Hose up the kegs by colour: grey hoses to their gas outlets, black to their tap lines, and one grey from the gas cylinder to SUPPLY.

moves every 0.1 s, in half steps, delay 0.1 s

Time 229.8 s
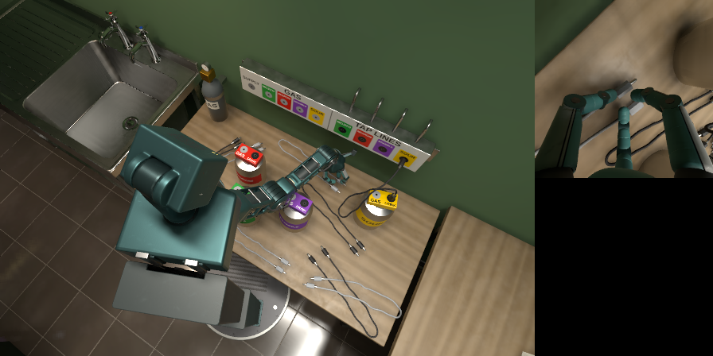C565 R567813393529592472474480406025t500479652i518510652m482510652e496750349

R488468511
R488478511498498500500
R492486510498496498500
hold
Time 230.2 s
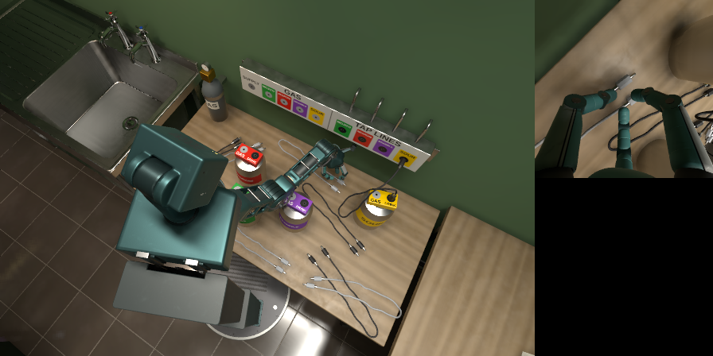C565 R564807395529592472474479406025t500479652i518510652m482511652e495750350

R500498502
hold
hold
hold
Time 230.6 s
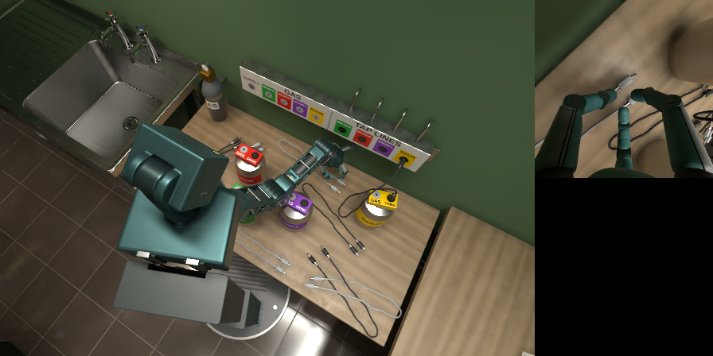C565 R564806396529591472475479405025t500479652i518510652m482511652e494750351

hold
hold
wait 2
R508512498
R518526496
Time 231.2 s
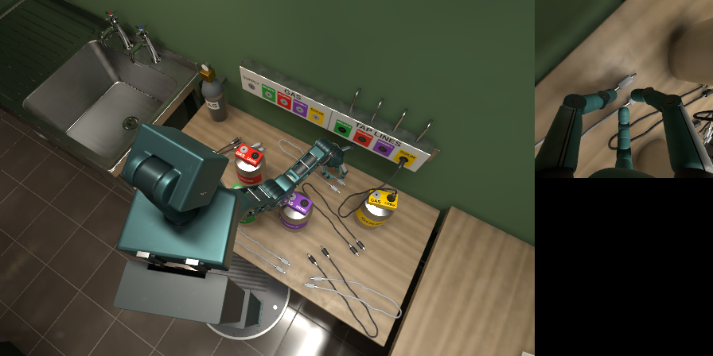C565 R565806396529591472475479405025t500479652i518510652m482511652e494750351

R521530494
R519528494502498500500
R512528498
R504530499
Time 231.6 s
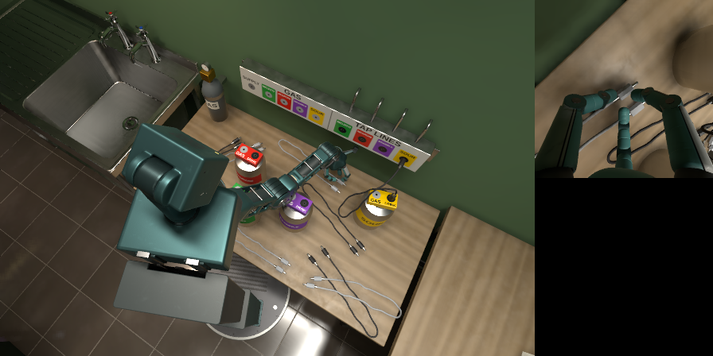C565 R569813395530591472476479405025t500479652i518510652m482511652e497748351

R500528500
R500524500
R501520494i500500501
R502520489
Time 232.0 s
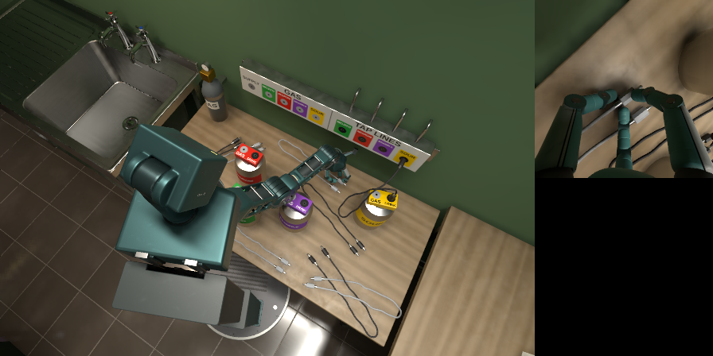C565 R569816395531591473476480405026t500479652i519511651m482511652e498746352

R505518487i500500502
R507518486
R506518489498500502500
R502518491496500501500t500502500
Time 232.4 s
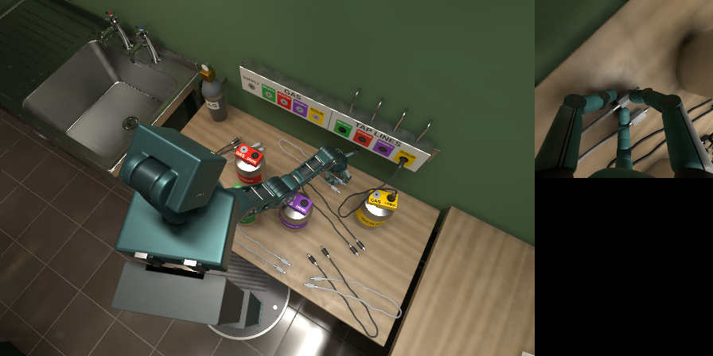C565 R571816394531591473476480405024t500479652i516509650m481511652e499746352

R499518494491500494500t500505500i502501501
R497512496487500486500
R495512495482502481500t500504501
R495512497477502478500t500504501
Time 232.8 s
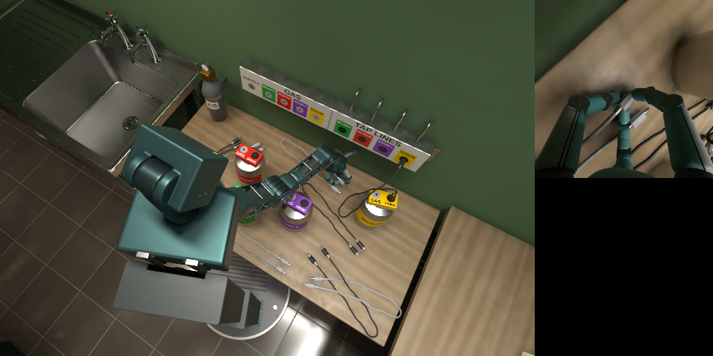C565 R571817393538586467474476407023t500484652i520512652m483510652e498746353

R495512497475500477500t500501499i496497498m502499499
R496512499477500478500t500504497i491495496m508496497
R496510499485500487500t500507495i486492493m513493494
R498508498493500495500t500508496i489494495m511494495
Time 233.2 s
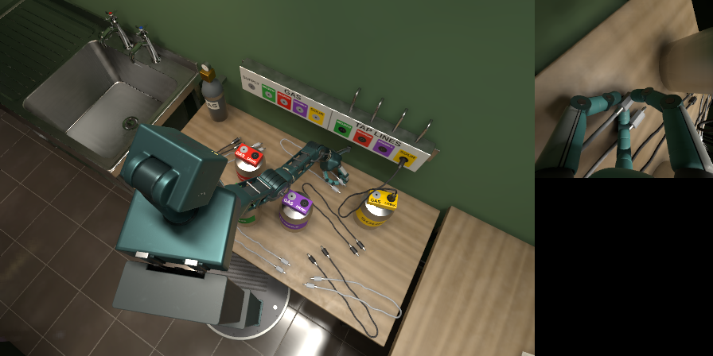C565 R571817393550573454469466411018t500486651i517510651m484509651e495745358

hold
Ri493496497
R499506496t500512494i488493494m516490492
R499500496t500525484i472484480m531481477
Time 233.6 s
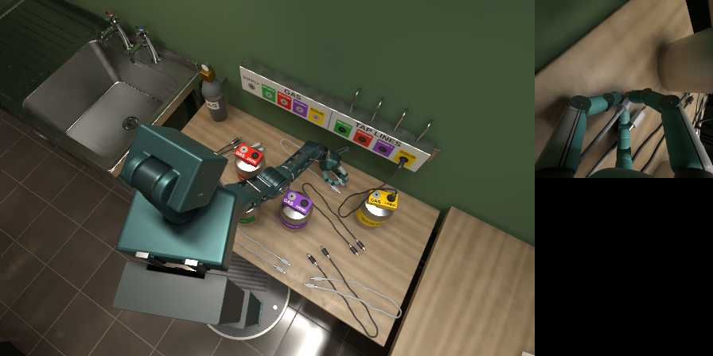C565 R571817393551572453469465412016t500487651i515509650m484509650e495744359

R499494496t500536470i459477459m543475455
R500484498t500537468i459476456m544474452
R500476498i460477458m544474452
R498472500t499533472i461478459m544473451
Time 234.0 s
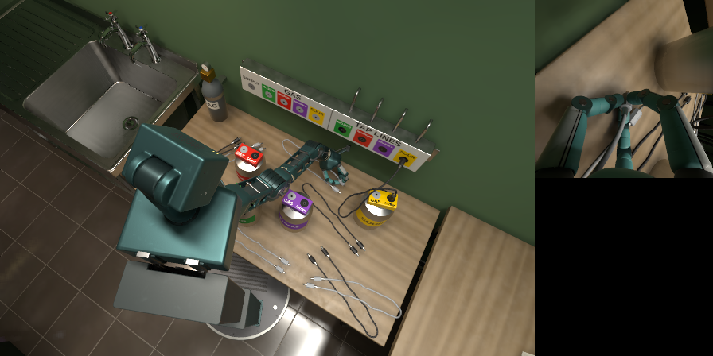C565 R571815393551572453469465412010t500491648i512507649m484509650e494745358

R500472500t499528478i464480467m542475458
R500482500t499524484i469483475m537477466
Rt499527479i465481468m541475459
Rt499531475i462479462m543473452
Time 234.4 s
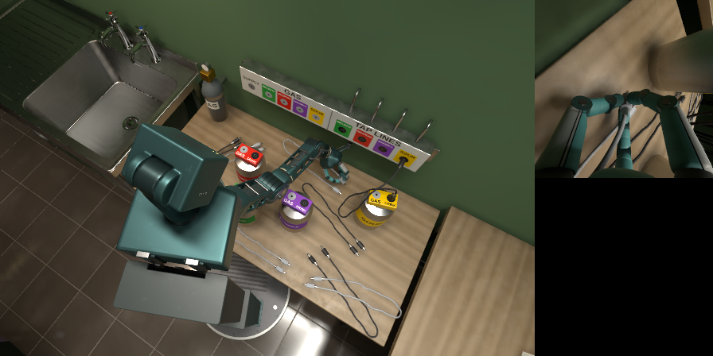C565 R571810393551572453469465412011t500491648i512507649m484509650e493747357

Rt499532473i461479460m544473449
Rt499532473i461479460m544473449
Rt499532473i460479460m544473449
Rt499532474i460479460m544473449
Rt499532473i460479460m544473448
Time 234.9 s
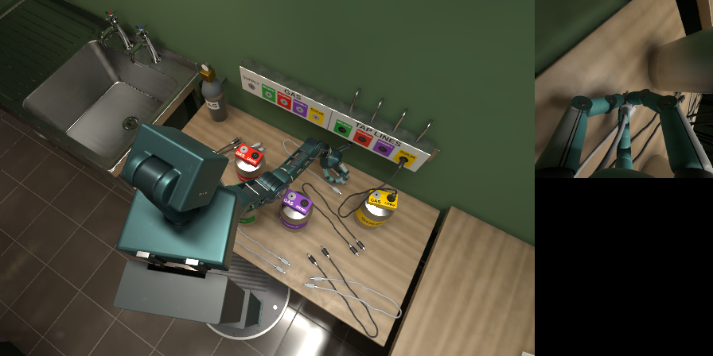C565 R571810393551572453469465412010t500491648i512507649m485509650e493747357

R495488497505506505500t499532473i460479460m544472448
R486472493513514514500t498532473i461480460m544472448
R480458482526522525500t498532474i461480461m544472448
R474452471536526537500t498532474i461480461m544472448
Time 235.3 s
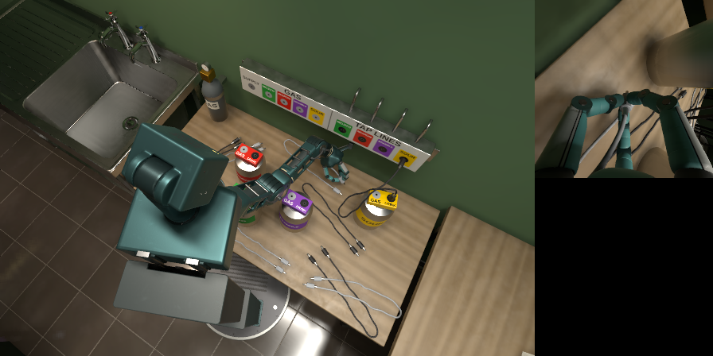C565 R569807392543578455465468412010t500491648i512507649m485509650e493748355

R473440459549526541500t498532474i461480461m544472447
R471426451561522538500t498532474i461480462m544472447
R459422447567516529500t498532474i461480462m544472447
R437430452569512516500t498532474i461481462m544472447
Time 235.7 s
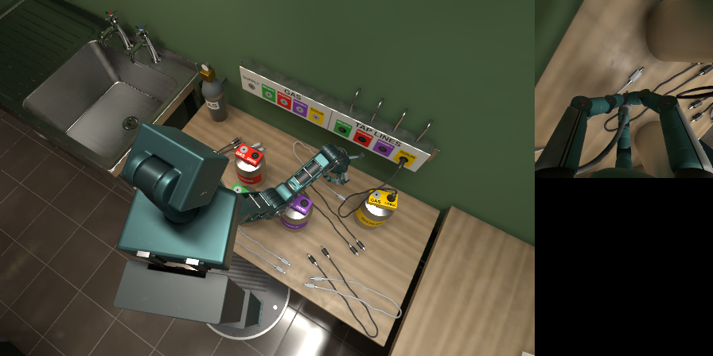C565 R563794384515598483456491410010t500491648i512507649m485509650e494753344

R414442460560512506500t498532474i461481462m544472447
R401450474541514502500t498532474i461481462m544472446
R405458485523514501500t498532474i461481463m544472446
R425470493512510500500t498531474i461481463m544472446
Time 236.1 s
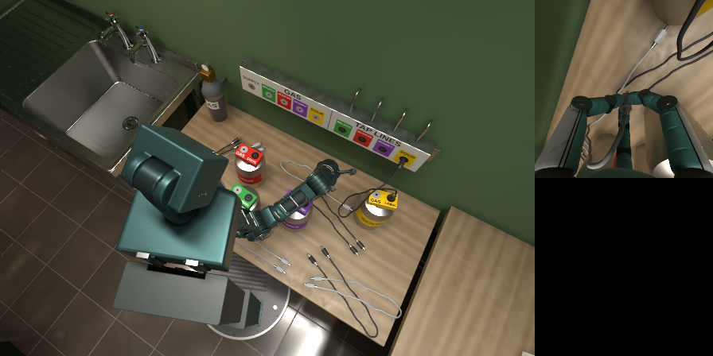C565 R543781378511597520448523418010t500491648i512507649m485509650e477764326

R453482498507506496500t498531474i461481463m544472446
R480492500t500533472i460477455m544474452
hold
R500500500
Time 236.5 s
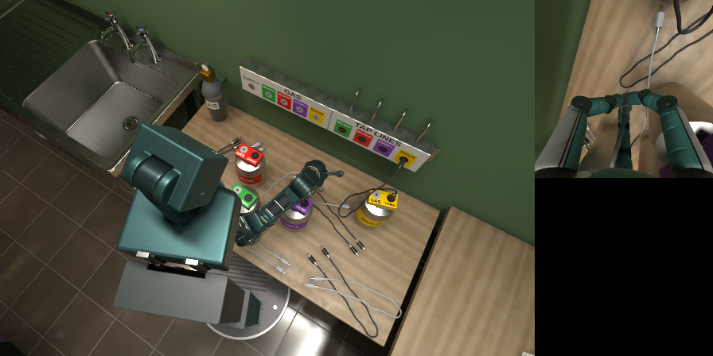C565 R537779378514596523446527420010t500491648i512507649m484509650e472766324

hold
R500500500500500502500
hold
R500494500e500492500
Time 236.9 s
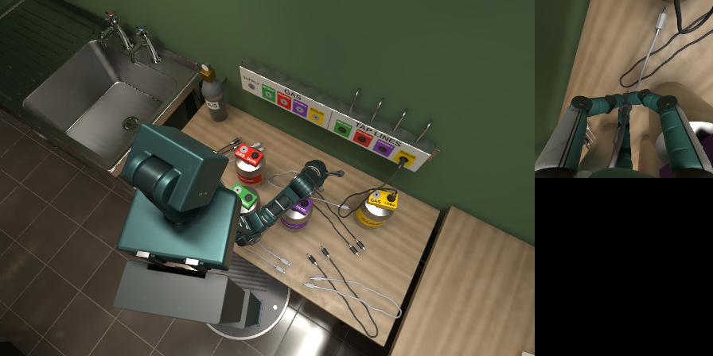C565 R537779378513596523446526420010t500491648i512507649m484509650e472766324

R500482500e498480500
R500468500e498466500
R500454500e500458502
R500444500e505454503
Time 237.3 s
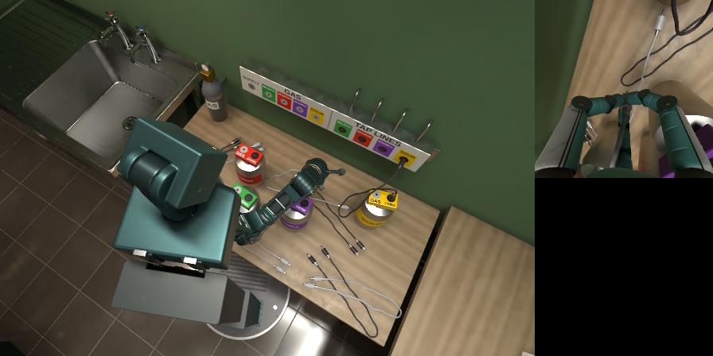C565 R537773378513596523446526420010t500491648i512507649m484509650e472760324

R500446500t500530477i463478462m542476459e505454503
R500452500t500526482i467481470m538478467e502456502
R500456500t500523484i469482474m535480471e500456500
R500454500e500456500
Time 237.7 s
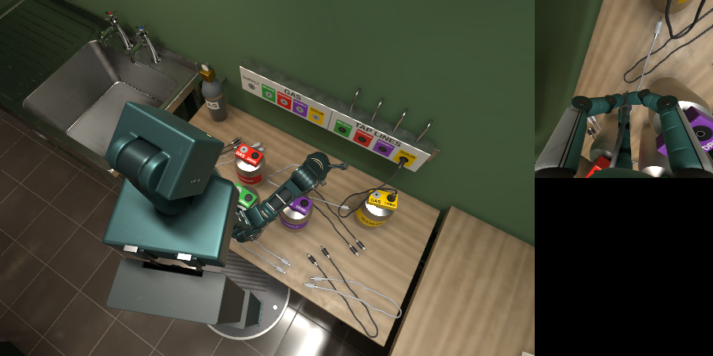C565 R537763377513596523446526420011t500491648i512507649m484509651e473753325

R500456500e500456500
R500456500e500456500
R500456500e498456500
R500456500e498456500
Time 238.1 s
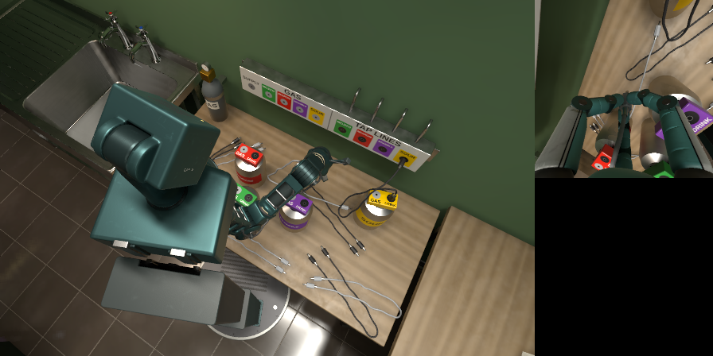C565 R537754377513596523446526420011t500491648i512507649m484509651e473743325

R500458500e498456500
R498464500e495458497
R498474500e493464495
hold
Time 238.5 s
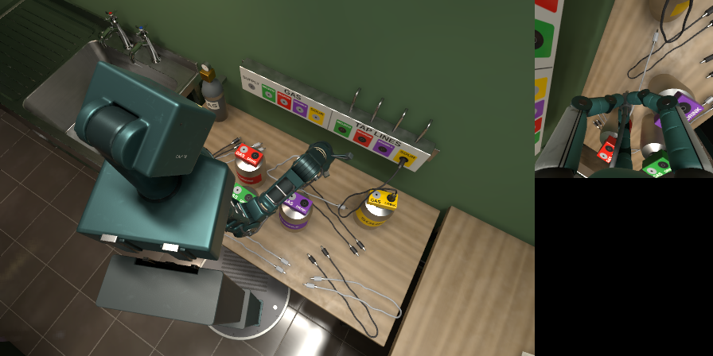C565 R537746378513596523446526420011t500491648i512507649m484509651e473734324

hold
hold
hold
hold
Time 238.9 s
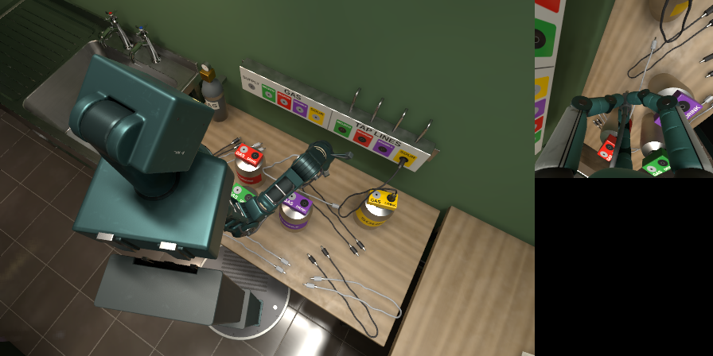C565 R537746378513596523446526420011t500491648i512507649m484509651e472732324

hold
hold
hold
R482500483497500505500
